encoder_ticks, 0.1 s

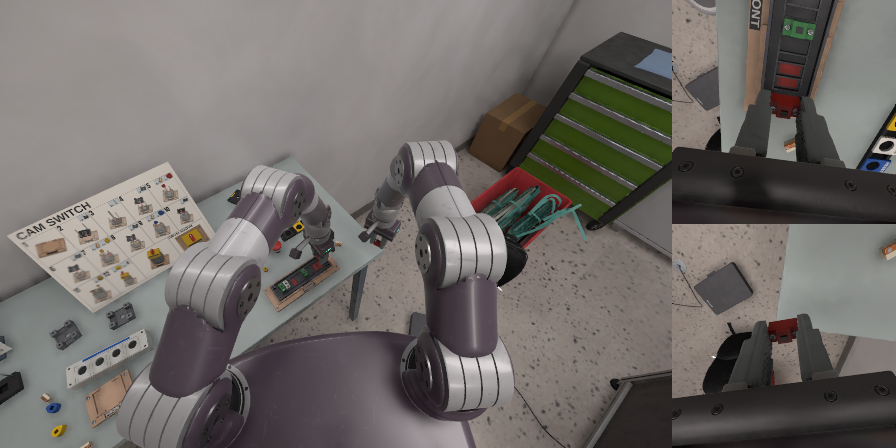R joints 2 50 31 76 0 22 37, 484 -206 82, 1 0 -100, 64 77 1, 27. L joints -27 58 22 75 0 25 -33, 458 -14 75, 0 0 -100, 87 50 0, 27. Torso joints 890. Base. Camera 16 -11 894, 56 -7 -82, -12 -99 0
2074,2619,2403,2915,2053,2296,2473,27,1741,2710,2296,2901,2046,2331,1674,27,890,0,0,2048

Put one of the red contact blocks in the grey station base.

2074,2620,2403,2914,2053,2296,2473,0,1743,2709,2297,2903,2046,2329,1675,0,890,0,0,2048
